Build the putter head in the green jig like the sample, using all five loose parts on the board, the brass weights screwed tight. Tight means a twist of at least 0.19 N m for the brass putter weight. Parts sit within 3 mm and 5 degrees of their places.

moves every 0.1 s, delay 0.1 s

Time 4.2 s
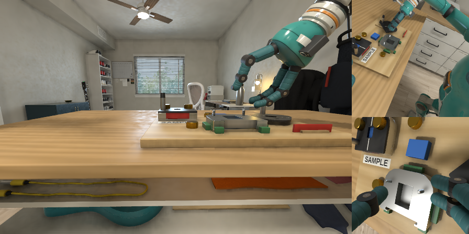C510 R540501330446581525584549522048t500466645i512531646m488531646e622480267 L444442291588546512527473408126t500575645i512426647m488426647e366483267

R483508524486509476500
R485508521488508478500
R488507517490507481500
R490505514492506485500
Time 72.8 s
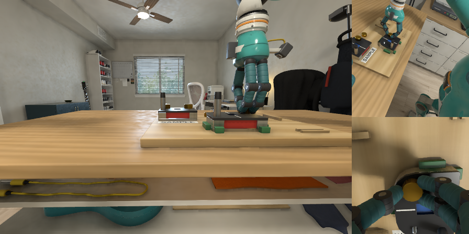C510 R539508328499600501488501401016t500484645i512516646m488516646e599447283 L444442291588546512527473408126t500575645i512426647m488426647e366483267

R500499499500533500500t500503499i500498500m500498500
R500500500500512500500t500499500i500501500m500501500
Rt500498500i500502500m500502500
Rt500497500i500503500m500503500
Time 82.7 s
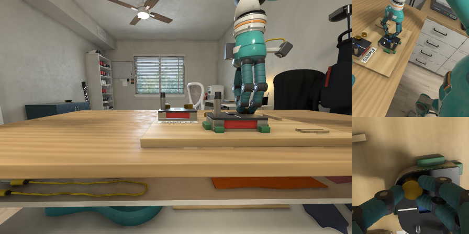C510 R538508328500600501491501400014t500484645i512517647m488513646e598447284 L444442291588546512527473408126t500575645i512426647m488426647e366483267

R500500500t500498500i500503500m500502500
Rt500497499i500503499m500503499
Rt500494500i500506500m500508500
Rt500494500m500509500
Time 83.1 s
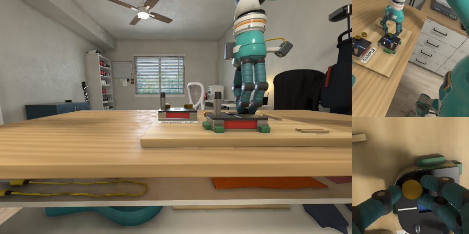C510 R538508328500600501491501400021t500481645i512521647m488516646e598447284 L444442291588546512527473408126t500575645i512426647m488426647e366483267

Ri500502500
R500499500m500503500
R500496500
R500493500
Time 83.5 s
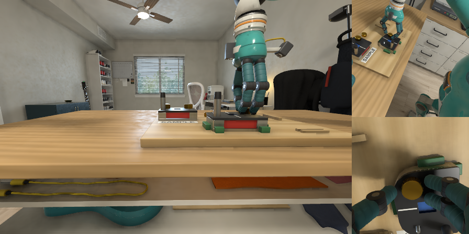C510 R538508328500600501491501400031t500475645i512524647m488524646e598447284 L444442291588546512527473408126t500575645i512426647m488426647e366483267

R500488500501500500500
R500483501504499501500
R499483502510498502500
R498487503517495503500
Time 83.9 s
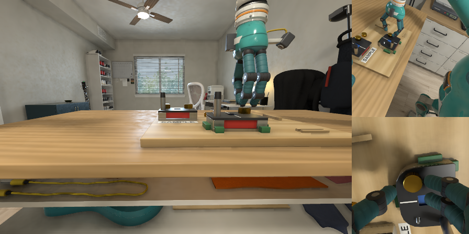C510 R538502329499600506492506400032t500475645i512524647m488524646e600444281 L444442291588546512527473408126t500575645i512426647m488426647e366483267

R496493509523490503500
R494500515526485501500
R489505523524477498500
R486507530519471493500e498506504
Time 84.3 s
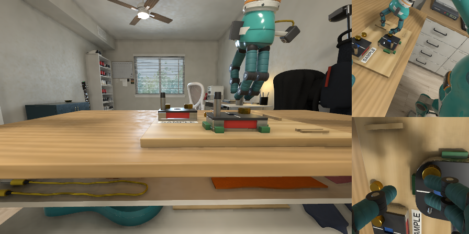C510 R536500333494594535505535406032t500475645i512524647m488524646e605444277 L444442291588546512527473408126t500575645i512426647m488426647e366483267

R484508535510469488500
R483507536501469486500
R485506533491472486500
R488505528483477486500
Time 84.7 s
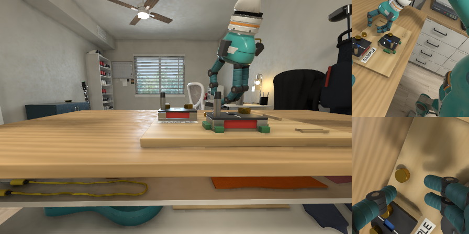C510 R529502348488589545550544426032t500475645i512524647m488524646e600446282 L444442291588546512527473408126t500575645i512426647m488426647e366483267

R491504519479484489500
R494505512478489492500
R496507508481493494500
R498510505485496496500
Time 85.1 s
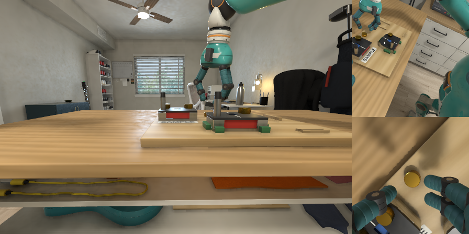C510 R526505357496599511575510435032t500475645i512524647m488524646e574451294 L444442291588546512527473408126t500575645i512426647m488426647e366483267

R499510502491498497500
R500508501
R501505500
hold
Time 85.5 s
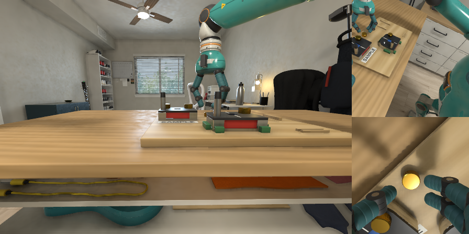C510 R525509357499600499577500436032t500475645i512524647m488524646e568453296 L444442291588546512527473408126t500575645i512426647m488426647e366483267

hold
hold
R500501501
R500504501
R500507501
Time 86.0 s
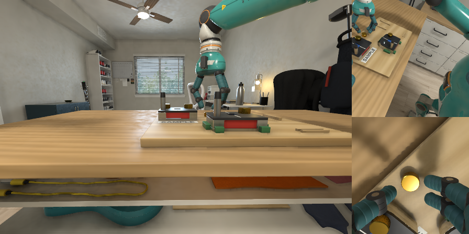C510 R525509357500600500577500436032t500475645i512524647m488524646e568454296 L444442291588546512527473408126t500575645i512426647m488426647e366483267

R500509501500501500500
R500509501
R500508501
R500505500
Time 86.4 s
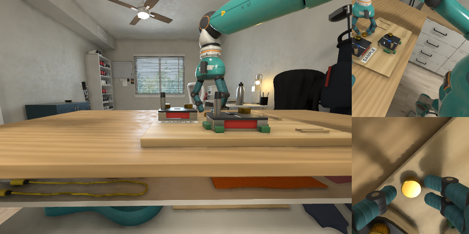C510 R525513358500600500576500435032t500475645i512524647m488524646e568455296 L444442291588546512527473408126t500575645i512426647m488426647e366483267

R500503500
hold
hold
Rt500504500i500495500m500497500
